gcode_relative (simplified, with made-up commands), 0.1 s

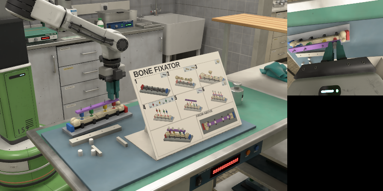R 684 58 113, 1 0 -100, 10 99 0, 14. Base. Camera 1583 -734 599, -63 68 -38, 73 68 0

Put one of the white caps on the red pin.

G91 G1 X0.0 Y0.0 Z0.0 A0.0 B0.0 C0.0 S26.0
